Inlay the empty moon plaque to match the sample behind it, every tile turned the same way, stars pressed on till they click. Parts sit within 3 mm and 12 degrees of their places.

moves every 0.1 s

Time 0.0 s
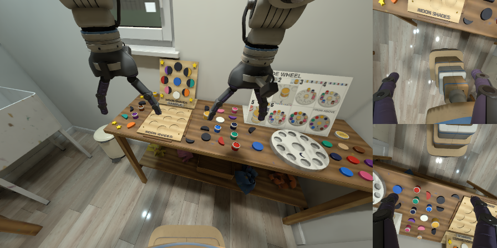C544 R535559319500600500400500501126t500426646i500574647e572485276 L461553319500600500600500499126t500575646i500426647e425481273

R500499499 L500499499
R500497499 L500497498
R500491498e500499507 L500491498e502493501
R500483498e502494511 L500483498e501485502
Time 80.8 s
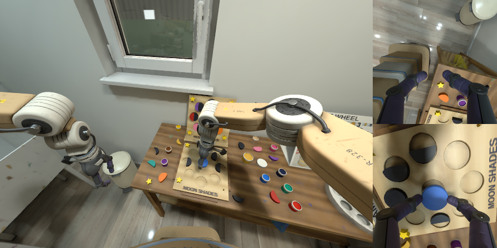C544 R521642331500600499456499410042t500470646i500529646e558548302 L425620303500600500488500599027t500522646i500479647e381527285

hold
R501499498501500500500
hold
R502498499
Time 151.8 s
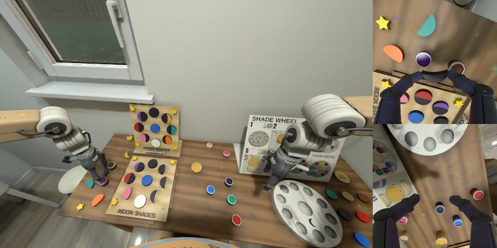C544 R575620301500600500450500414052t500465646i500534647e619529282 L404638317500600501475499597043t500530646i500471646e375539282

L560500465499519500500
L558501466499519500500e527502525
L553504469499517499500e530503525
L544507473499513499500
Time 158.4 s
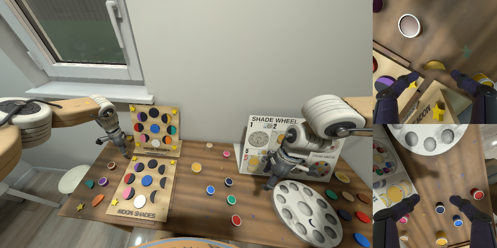C544 R575620301500600500450500414052t500465646i500534647e619529282 L416645348500600500450500587057t500537646i500464646e406548301

L499514498500501500500
L499515498
L500512499t500494500i500506500
L500507498t500498500i500502500
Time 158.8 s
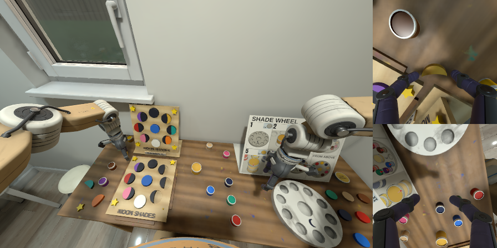C544 R575620301500600500450500414052t500465646i500534647e619529282 L416652348500600500451500587055t500536646i500464646e409553301

L500501498t500495499i500507499
Lt500495500i500505500
hold
Lt500501500i500500501
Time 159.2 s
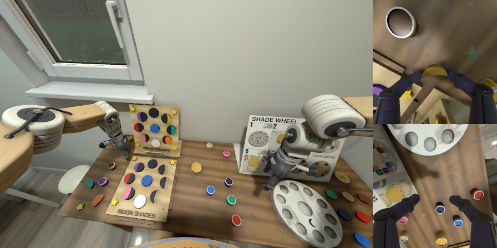C544 R575620301500600500450500414052t500465646i500534647e619529282 L416652349500600500451500587045t500531646i500469647e409554301

Lt500497499i500506499
Lt500494498i500511497
Lt500491498i500513497
hold
Lt500490498i500513497
hold
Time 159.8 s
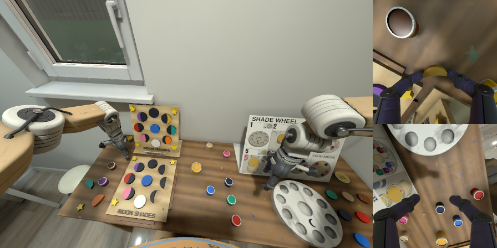C544 R575620301500600500450500414052t500465646i500534647e619529282 L416652348500600500451500587043t500530646i500471646e409554301

Lt500491498
L500494498
L500488497500499500500
L504479492500492500500
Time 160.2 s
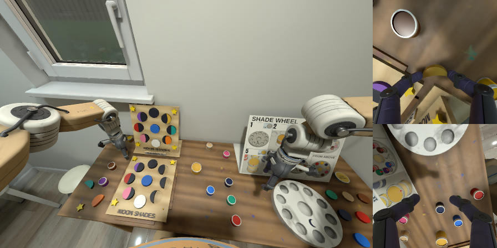C544 R574620301500600500450500414052t500465646i500534647e619529282 L416649348500600500449500586043t500530646i500471646e408552301

L510473486500484500500
L516475479500473500500
L521480474500465500500
L524487475499462500500e493498496
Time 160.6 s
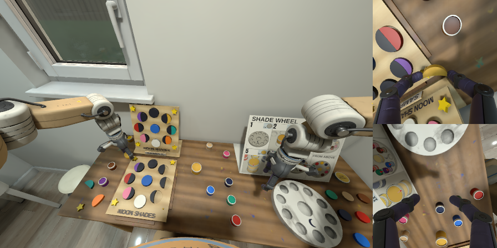C544 R575620301500600500450500414052t500465646i500534647e619529282 L422640341500600501422499563043t500530646i500471646e399547298

L526492476499460499500e500496501
L528496478499460499500e506497504
L528498480499460500500e510499504
L529499482499460500500e512504504
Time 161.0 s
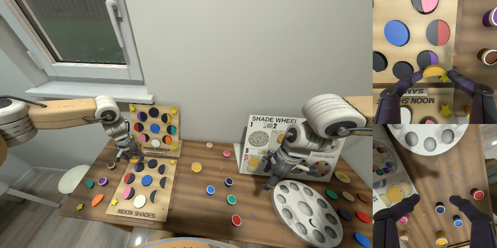C544 R575620301500600500450500414052t500465646i500534647e619529282 L436638331499600500400499500043t500530646i500471646e399545299

L529499484500460499500e514504506
L530499487500460499500e518501507
L530498489500461500500e523498508
L532499491500460500500e526500508
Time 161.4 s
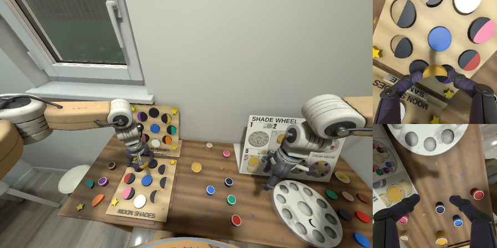C544 R574620301500600500450500414052t500465646i500534647e619529282 L449639326499600500417500444043t500530646i500471646e407546301

L533500493500460499500e526502507
L533501496500460499500e530502507
L533502498500462499500
L531504499500465499500
